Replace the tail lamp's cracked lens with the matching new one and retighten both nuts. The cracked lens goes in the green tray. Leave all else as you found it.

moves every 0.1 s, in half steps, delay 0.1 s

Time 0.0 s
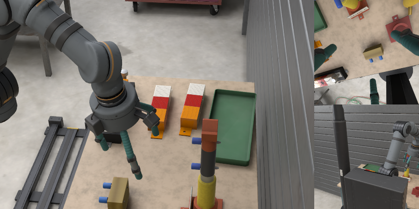C538 R483714474517597515520512403128e423621490

hold
B500503500
B500509500
B500518500
B500527500
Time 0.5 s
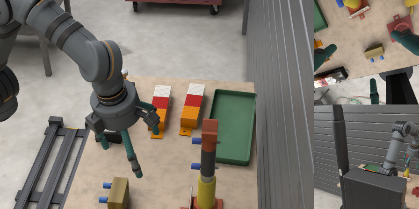C538 R483714476517597516520512403128e423621492

B499536500
B499544500
B500551500
B499556500
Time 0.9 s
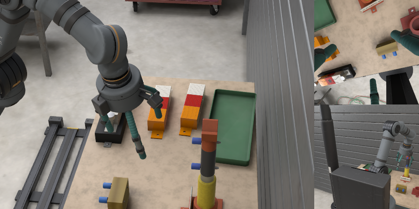C538 R486714496517597516520512403128e426621513

B499561500
B500564500
B499567499
B499568499
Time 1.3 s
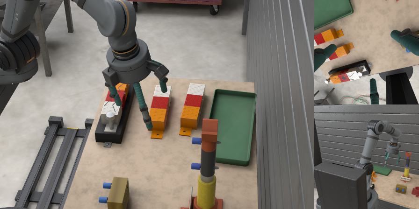C538 R490714524517597515520512403128e429621541

B499568500
B499567500
B499565500
B499560500
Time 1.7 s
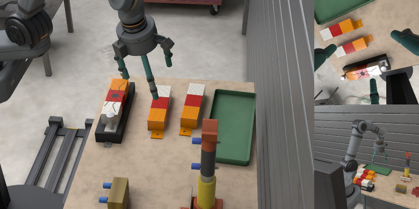C538 R493714550517597515520512403128e432621563

B499556500
B499550500
B500544500
B500536500
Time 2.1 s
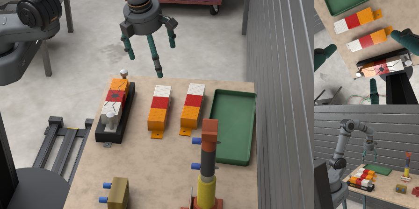C538 R496714574517597515520512403128e435621588

B499527500
B499519500
B500510500
hold
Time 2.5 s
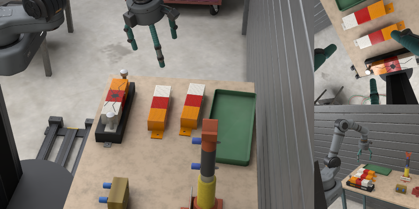C538 R497714586517597515520512403128e437621602

hold
hold
hold
hold
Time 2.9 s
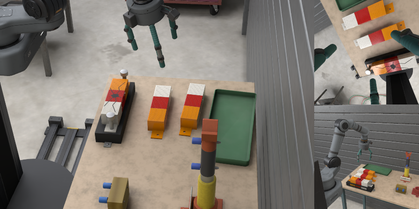C538 R497714585517597515520512403128e437621601

hold
hold
R496500493500508500500
R489502483498518501500
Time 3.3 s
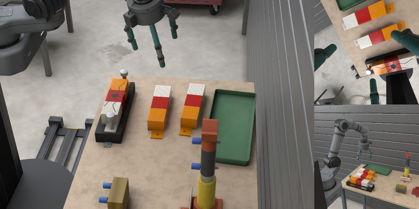C538 R497714585517597515519512403128e437621601

R477504470497532499500
R467504455496548498500
R455506441495564496500
R446510428496578493500
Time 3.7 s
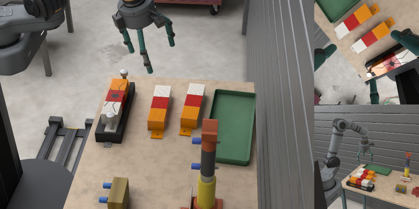C538 R490715575523597505482510402128e430619603

R443514423498582489500
R446516423500580486500
R454514435501570487500
R462512448500554490500
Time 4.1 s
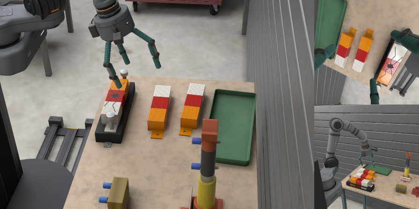C538 R480718560531595491435514425128e424617605

R474508465499536491500
R483506478498522494500
R493502490499510498500
hold
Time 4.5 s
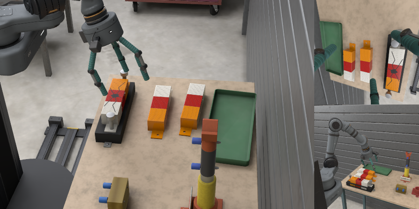C538 R474719553534593483420519443128e421617605

R500500500
hold
R498502501501498502460
R493512500502496506460
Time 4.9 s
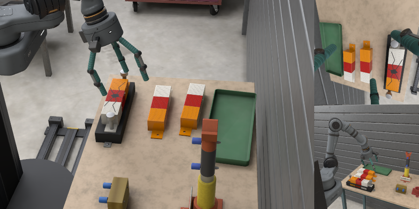C538 R474719554533593483420518443128e421617605

R487524499503494512460
R474546501507490522460
R460564501511486531460
R455572501514482534460
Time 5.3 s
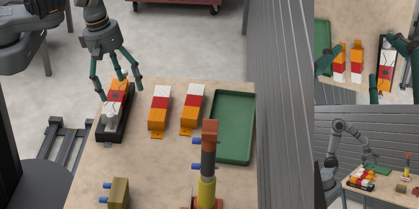C538 R470727554522597489422511439103e425618600

R457568500514482532460
R467550501511488524460
R478530500506492515465
R491514501503496508500
